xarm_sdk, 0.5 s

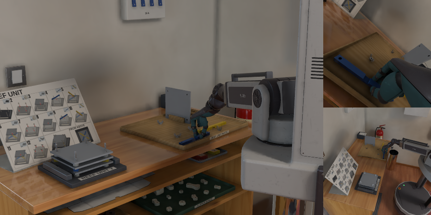R 500 -401 23, 0 0 -100, 96 -30 0, 11, tips 15 34 122, 24 59 122, 6 59 123, -8 29 68, -16 30 61. Base. Camera -170 1301 627, 43 -87 -25, -90 -44 -1
arm.set_servo_cartesian([499.6, -400.9, 23.1, 180.0, -0.1, 72.8])
arm.set_gripper_position(96)
arm.move_thumb(14.8, 33.5, 122.0)
arm.move_index(23.6, 58.7, 122.1)
arm.move_middle(5.8, 59.5, 122.8)
arm.move_ring(-7.6, 28.7, 68.5)
arm.move_little(-16.0, 29.7, 60.6)
base.move(0.0, 0.0, 0.0)

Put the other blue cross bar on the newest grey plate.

arm.set_servo_cartesian([508.3, -390.8, 76.3, 180.0, 0.0, 73.6])
arm.set_gripper_position(0)
arm.move_thumb(18.1, 56.8, 112.1)
arm.move_index(21.8, 48.9, 119.4)
arm.move_middle(5.6, 49.2, 118.1)
arm.move_ring(-8.0, 28.5, 66.2)
arm.move_little(-15.0, 29.9, 63.1)
base.move(-0.1, 0.0, 0.0)
